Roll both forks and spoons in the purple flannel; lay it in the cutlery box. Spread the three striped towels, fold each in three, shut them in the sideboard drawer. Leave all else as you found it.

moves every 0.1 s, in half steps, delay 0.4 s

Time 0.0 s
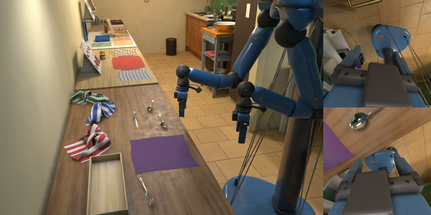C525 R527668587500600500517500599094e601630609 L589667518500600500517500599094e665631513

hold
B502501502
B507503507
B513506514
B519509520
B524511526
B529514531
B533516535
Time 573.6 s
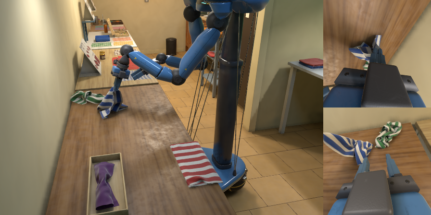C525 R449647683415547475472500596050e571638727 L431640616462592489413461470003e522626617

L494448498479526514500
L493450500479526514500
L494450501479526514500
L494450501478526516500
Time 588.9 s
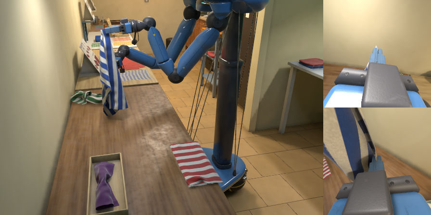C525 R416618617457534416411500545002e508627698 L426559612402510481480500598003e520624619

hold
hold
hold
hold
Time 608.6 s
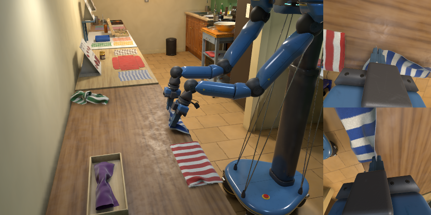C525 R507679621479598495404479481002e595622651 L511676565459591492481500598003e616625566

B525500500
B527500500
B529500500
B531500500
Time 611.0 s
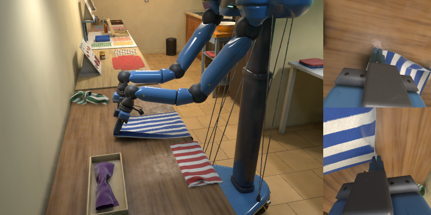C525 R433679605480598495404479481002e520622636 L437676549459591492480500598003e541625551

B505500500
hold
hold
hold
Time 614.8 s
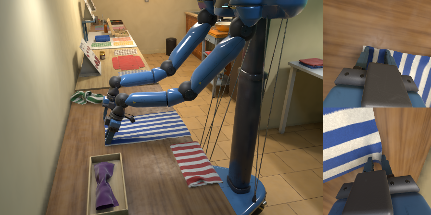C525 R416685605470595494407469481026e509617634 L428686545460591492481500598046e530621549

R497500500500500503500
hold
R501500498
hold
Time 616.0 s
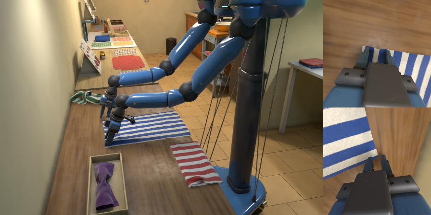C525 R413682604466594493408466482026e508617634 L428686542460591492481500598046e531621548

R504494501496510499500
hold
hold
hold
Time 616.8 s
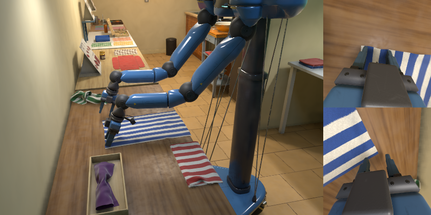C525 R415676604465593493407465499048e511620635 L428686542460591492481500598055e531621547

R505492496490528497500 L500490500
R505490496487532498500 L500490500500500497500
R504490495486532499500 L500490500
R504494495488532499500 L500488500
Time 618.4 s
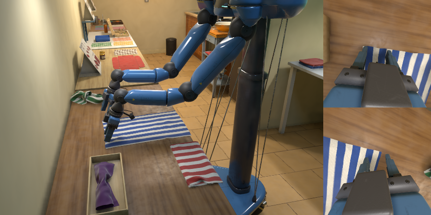C525 R417673601463593493439482577048e513621634 L428679541462592493481500598055e531621547

R499502494488528499500 L500490500498500499500
R501504496490524497500 L500492500
R501504498492518497500 L500494500
R500502497496512499500 L500496500
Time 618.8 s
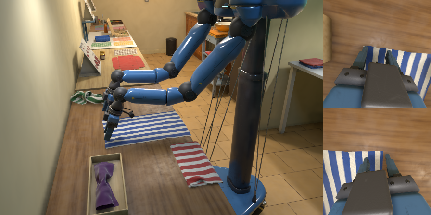C525 R417674600463593493464493593048e513620633 L428676541462592493481500598055e530621547

R501500498
hold
hold
hold
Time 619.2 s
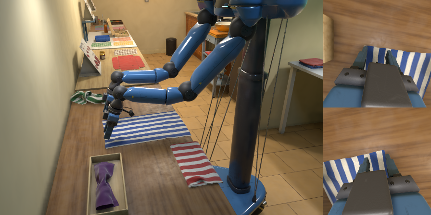C525 R417675599464593493479499598048e512620633 L428675541463592492481500598055e530620547

R495508496 L500508497500498500493
R492520491499498502500 L498518496
R490530487500496503500 L496530492502496501500
R488536486500494503500 L497536490500494503500
R490532490 L498534493
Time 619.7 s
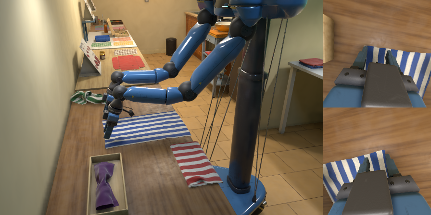C525 R417675599463593493481500598048e513620633 L428675541463592492481500598055e530620547

R497524498 L498526499
R500518500 L500518500
R500514500 L500514500
R500508500 L500508500
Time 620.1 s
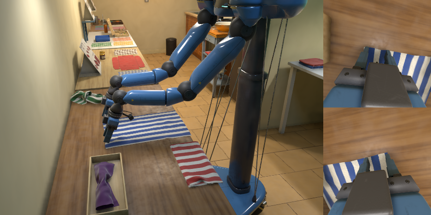C525 R414681596462592492478500598048e510618631 L427681540462592492478500597048e529620547

hold
R500504500
hold
hold
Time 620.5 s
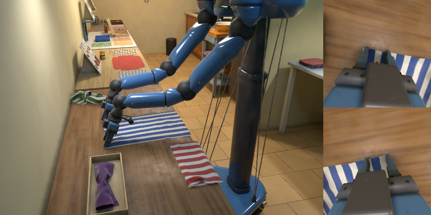C525 R414686596462592492478500597048e509616630 L427686540462592491478500597048e528619547

R500504500500498500496 L500504500500500500496
hold
R501504498 L502504501
R501504498500502500505
R500504500500502500505 L500504500500500500496
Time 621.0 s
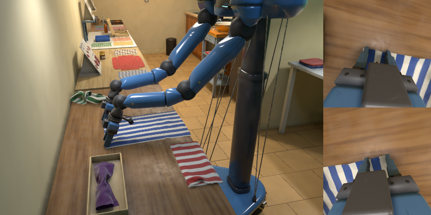C525 R414686596462592491477500597048e508616630 L427686540462592491477500597048e528619547

R500504500501500498505
R502504501501500498505 L502504501501500498496
R502504501500500500505
R500504503500500500505 L500504500500500500496
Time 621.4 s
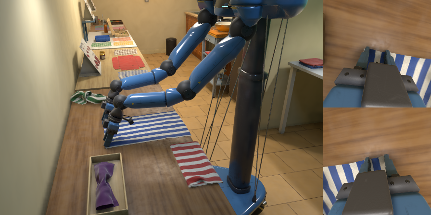C525 R414686595461592491478500597039e509616630 L427686540461592491477500597041e528619547

R500504503501500498505
R499504502501500498505 L500504500500500500496
R500504500500500500505
R500504503500500500505 L500504500500500497496
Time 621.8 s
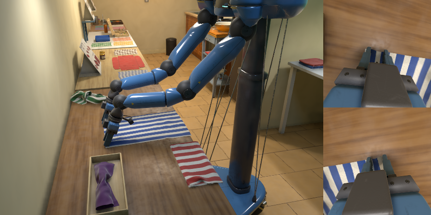C525 R414686595461592491477500597029e509616630 L427686540462592491477500597033e528619547

R500504503500500500505
R500504503501500498505 L501504498500500500496
R500504503501500498505
R500504503500500500505 L501504498500500500496
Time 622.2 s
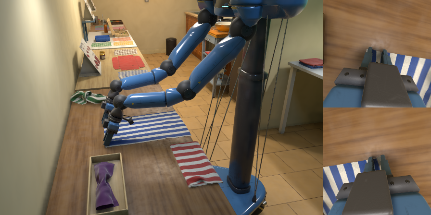C525 R414686595462592491477500597020e509616630 L427686540462592491477500597026e528619547

R500504503500500500505
R500504503503500500505 L503504500498500499496
R499504502503500500505
R499504502500500500505 L501504498500500500496
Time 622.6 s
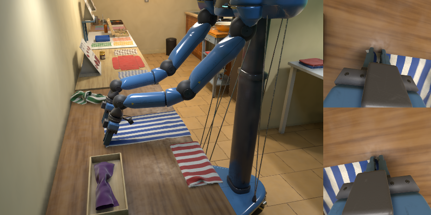C525 R414686595462592491477500597010e509616631 L427686540461592491477500597018e528619547

R499504504500500500505
R499504504500502500505 L503504500500500497497
hold
L500506500500500500497
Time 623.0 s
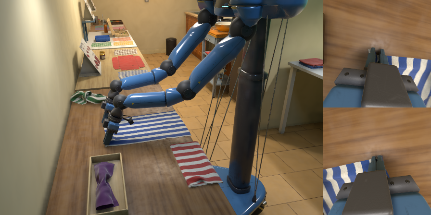C525 R414686595462592491477500597003e509616630 L427686540461592491477500597011e528619547

hold
hold
hold
R500504500
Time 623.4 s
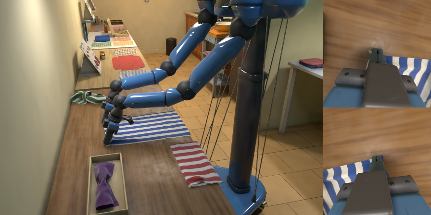C525 R414686595462592491477500597002e509616630 L427686540461592491477500597000e528619547

R501504498 L500504503
R501504496 L501504506
R502504494 L500506507
R502504494 L500506507
R502504494 L500504507
R500504493 L500504507
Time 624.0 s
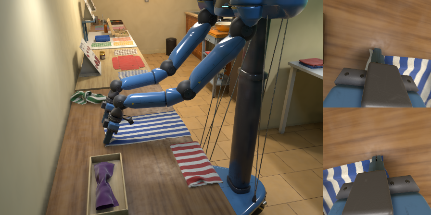C525 R414686595461592491478500597002e509616630 L427686540461592491477500597000e528619547

R500504493 L498506509
R502504494
L501504506
hold
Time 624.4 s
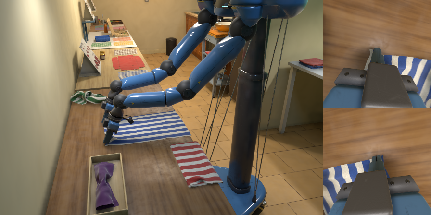C525 R414686594461592491478500597002e509616630 L427686541461592491477500597000e528619548

R501504498
hold
hold
L500504500501500498540
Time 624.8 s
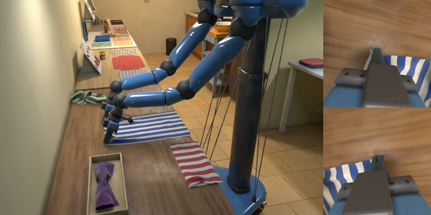C525 R414686593461592491478500597002e508616629 L426686542461592491477500597000e528618548

L500504500503500500540
L501504498504500501540
L502504497504500501540
L502502494506500499540
L502502494506500499535
L502502494
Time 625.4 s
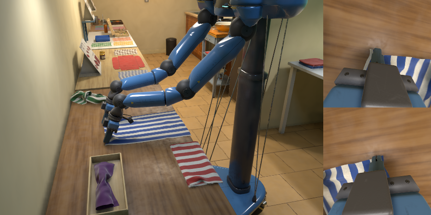C525 R414686593461592491478500597002e509616629 L426686542461592492477499597000e528618548

L503502492
L502502494
L501502496
hold
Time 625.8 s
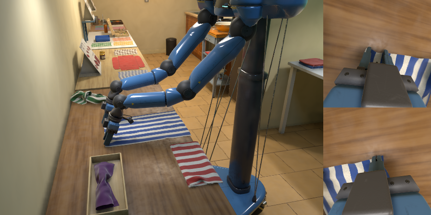C525 R414686593461592491478500597002e509616629 L426685542461592495477495597042e528619547

hold
hold
hold
hold
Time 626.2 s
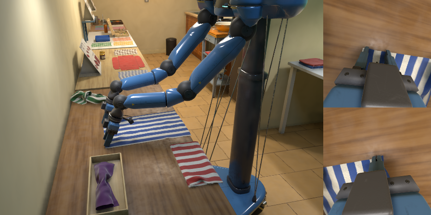C525 R414686593461592491478500597002e509616629 L427685541461592495477495597048e529619546

L498502499497500500500
L498504499496500499500
L500504500494500498500
L500506500491500498500
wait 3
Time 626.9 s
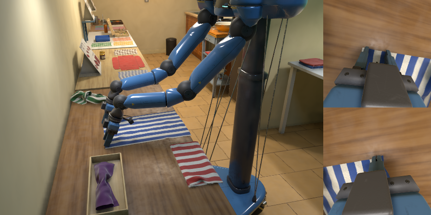C525 R414686593461592491478500597002e509616629 L427685540461592494477497597048e528619547

L500504500500500500496
L499504502
L498504506
L497504510
L497504510500500497496
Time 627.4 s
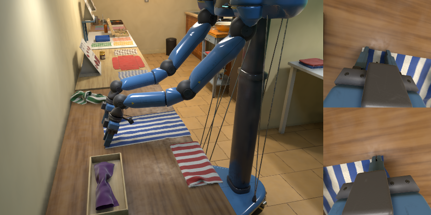C525 R414686593461592491478500597002e509616629 L427686540462592490477501597048e528619547

L498504513
L498504513500502500496
L496504512
L497504510500500500496
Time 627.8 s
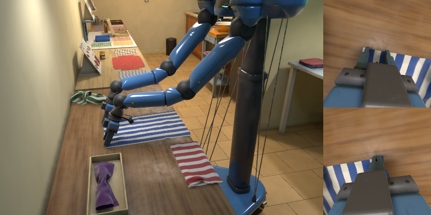C525 R414686593461592491478500597002e509616629 L427686542462592490477501597041e528619548

L497504510
L498504509500500500496
L500504507
L499504504500500500496
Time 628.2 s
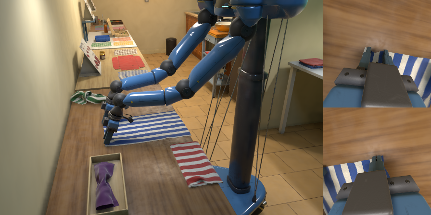C525 R414686593461592491478500597002e509616629 L426686544462592491477501597033e527618549

hold
L499504502501500498496
hold
L500504500500500500496
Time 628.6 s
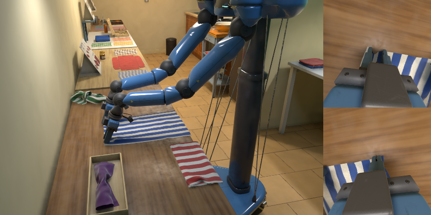C525 R414686593461592491478500597002e509616629 L426686545462592490477501597025e527618550

hold
L500504500500500500496
hold
L500504500500500500497
